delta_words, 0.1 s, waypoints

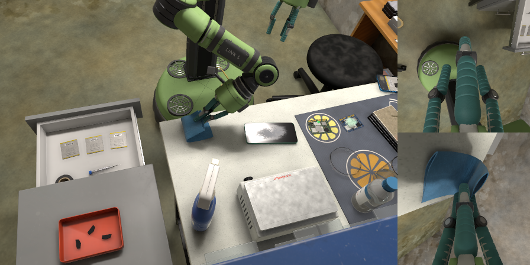R 42 747 489, -71 65 -26, -13 -48 -87, 7. L 279 637 739, -22 90 -37, -67 -41 -62, 46. Camera 1051, 5 86 51, 100 -5 0

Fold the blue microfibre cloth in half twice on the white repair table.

R right 6 down 8 away 1 tipnear 1 tipleft 4 close 3 L left 1 tipaway 0 open 1
